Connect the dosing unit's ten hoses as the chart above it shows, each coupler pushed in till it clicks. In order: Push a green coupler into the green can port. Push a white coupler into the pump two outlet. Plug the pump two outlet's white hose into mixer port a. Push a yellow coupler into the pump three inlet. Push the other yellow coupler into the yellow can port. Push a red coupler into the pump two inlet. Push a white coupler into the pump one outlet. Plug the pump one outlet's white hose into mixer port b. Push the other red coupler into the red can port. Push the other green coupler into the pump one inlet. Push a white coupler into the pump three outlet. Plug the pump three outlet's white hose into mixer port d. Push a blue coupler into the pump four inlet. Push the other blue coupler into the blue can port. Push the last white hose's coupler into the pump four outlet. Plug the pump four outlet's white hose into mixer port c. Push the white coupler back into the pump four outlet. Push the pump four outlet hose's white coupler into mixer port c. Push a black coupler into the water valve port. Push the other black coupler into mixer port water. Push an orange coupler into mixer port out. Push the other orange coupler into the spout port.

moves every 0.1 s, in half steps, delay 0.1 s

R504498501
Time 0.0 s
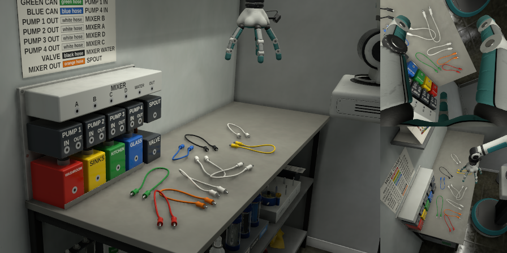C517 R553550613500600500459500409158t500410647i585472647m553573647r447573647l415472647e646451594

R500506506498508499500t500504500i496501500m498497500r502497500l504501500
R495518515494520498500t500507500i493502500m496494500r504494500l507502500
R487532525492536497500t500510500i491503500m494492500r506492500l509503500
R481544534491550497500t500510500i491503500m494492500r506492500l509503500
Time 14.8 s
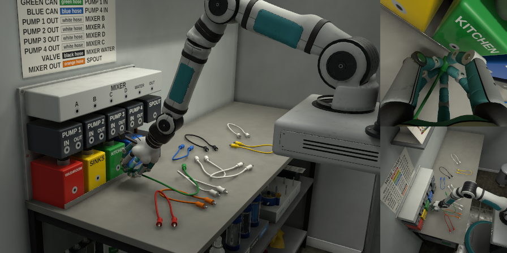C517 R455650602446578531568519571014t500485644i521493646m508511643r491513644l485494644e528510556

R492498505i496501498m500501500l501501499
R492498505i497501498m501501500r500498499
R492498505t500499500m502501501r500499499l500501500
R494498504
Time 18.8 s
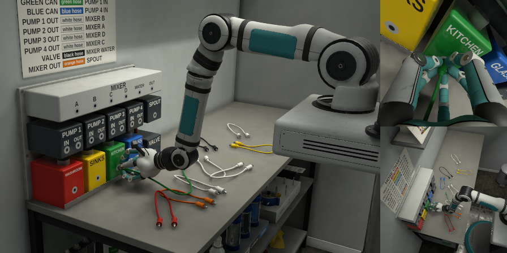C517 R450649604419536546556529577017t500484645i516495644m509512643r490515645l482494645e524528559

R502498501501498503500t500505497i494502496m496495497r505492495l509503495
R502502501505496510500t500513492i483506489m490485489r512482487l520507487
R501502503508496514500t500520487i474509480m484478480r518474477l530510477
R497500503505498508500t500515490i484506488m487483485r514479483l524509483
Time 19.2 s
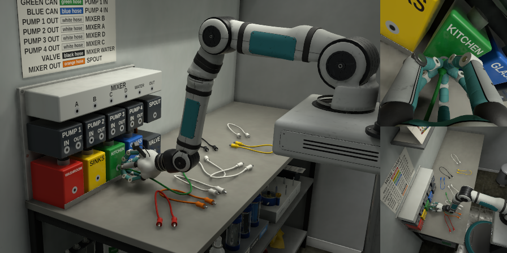C517 R450649604416531545554530579011t500487643i510496640m507509642r492513643l485494644e525531560

R492498504t500513492i488504491m489486488r512481486l521508485
R489496507t500515490i485505489m487484485r513479483l524509482
R486496508t500517489i482506487m485482483r515476480l527510480
R484494509t500518488i481506485m484481481r516475478l528511478
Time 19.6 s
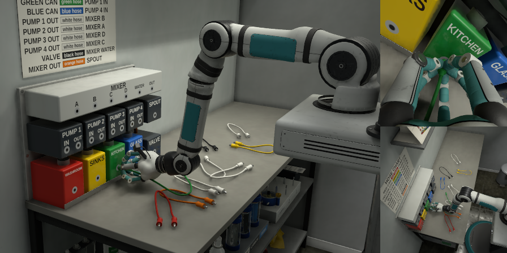C517 R450650604416529545553530580010t500488643i510497640m507509641r492513643l485494644e525533560

R481494510
R481494512i480507484m485480481l528510478
R479494511
hold
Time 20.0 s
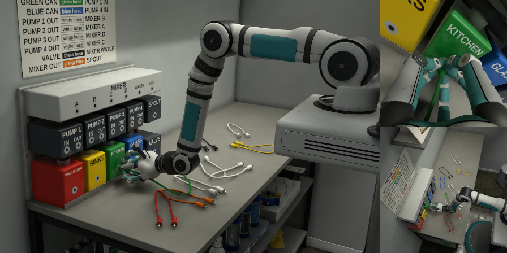C517 R450650604416529545553530580010t500488642i509497640m507509641r492513643l485494643e525534560

R481494512
hold
hold
R481494510501500503500
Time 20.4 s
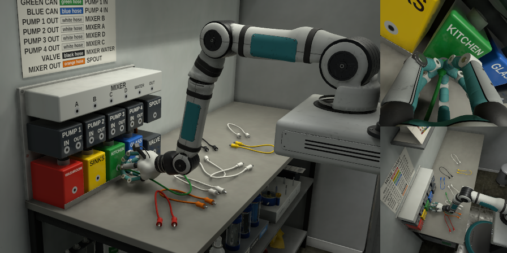C517 R450650604416529545553530580010t500488642i509497640m507509641r492513643l485494643e525534560

R486496510502498505500
R489496507
R494498504502500505500
R497498501504500506500
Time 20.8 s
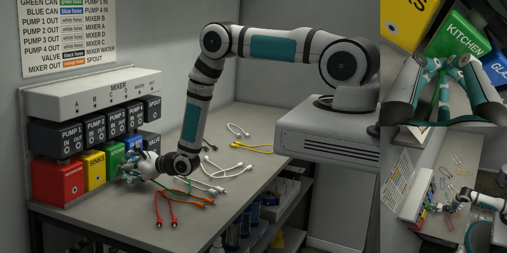C517 R450650604415527545552530580010t500488642i509497640m507509641r492513643l485494644e525534561

hold
R494498504501500503500
R489496507
R486496508
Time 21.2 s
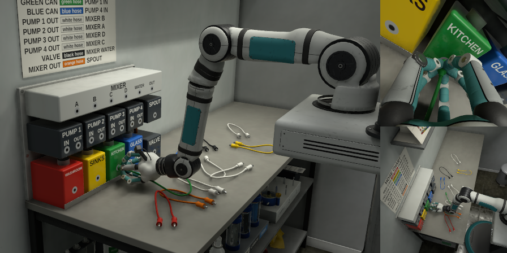C517 R450650604414524545551530581010t500488642i509497640m507509641r492513643l485494644e525536561

R484496509
R481494510
R481494510
R484494509
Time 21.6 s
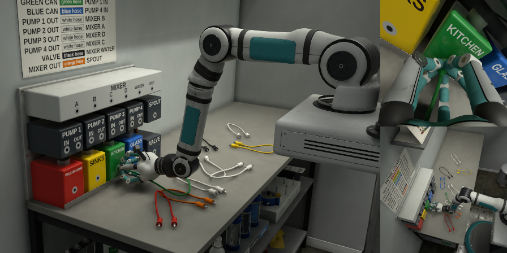C517 R449650605414525545551530581010t500488642i509497640m507509641r492513643l485494644e525537561

R481494510
hold
hold
R495494502t500509495i489504493m492489492r509486491l516505491
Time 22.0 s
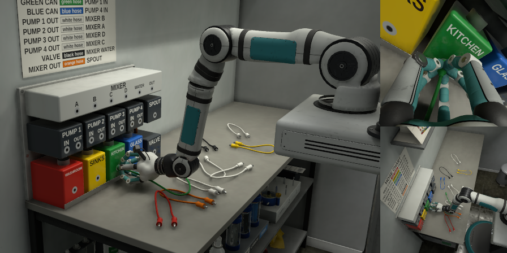C517 R449650605414525545551530581010t500488642i509497640m507509641r492513643l485495643e525537561

R505496498t500499500i499500500m500499500r500499500l501500500
R508496496i501500500m500501500r500500499l499500500
Rr500500499
Rt500500499i500500499m500500499r500500499l500500499
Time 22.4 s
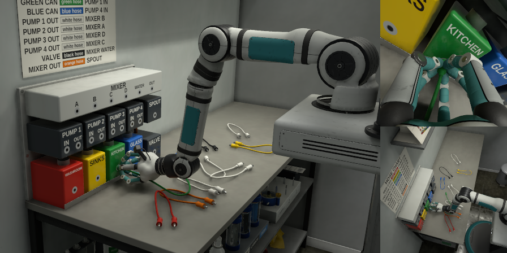C517 R449650605414524545551530581014t500486643i511496641m508510642r491515644l482494645e525536561

Rt500499499i501500499m500500499
Rt500494500i505498500m503504499r498503499l497499499
Rt500488503i513496504m509511503r493508501l490497501
Rt500487503i514495505m509513504r491511502l487496501
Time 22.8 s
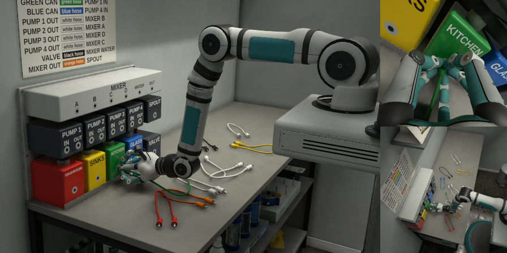C517 R449650605414524545551530581020t500482643i513496640m509513641r489517644l480493644e525536561

Rt500490503i512496505r494507503l492498502
Ri508498503m503505502
R510490495499504496500t500503501i501500502m499499502r501497501l502501501
R524474487500514487500i498501501m499498501r502496500
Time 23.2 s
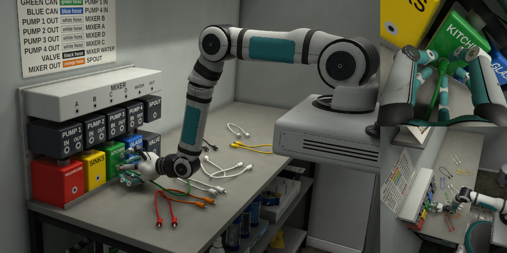C517 R450650604414525546551530581044t500470646i527491646m517524646r482525647l471491646e525536561

R539454480501524479500i497501501m498497501r503495500l504501501
R556438474501534473500t500502500i497501500m498497500l504501500
R575436476501542468500t500502499i497501499m498497499r502497499l503501499
R593446491499550468500t500507497i490503495m494491495r506492495l509503495
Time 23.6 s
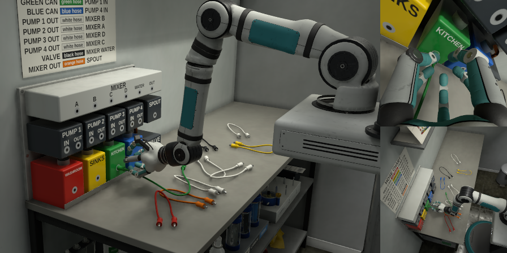C517 R460639600430537561570519568035t500475646i524492647m515521647r485521647l475492647e522519553

R606456507496556469500t500500499i499500499m499498499r501498499l502501499
R613462518493560472500t500503499i495501498m497496498r503496498l505502498
R613464522487562478500t500505498i493502497m495494497r505494497l508503497
R611466522483564483500t500507497i490503495m494492495r506492495l510503495
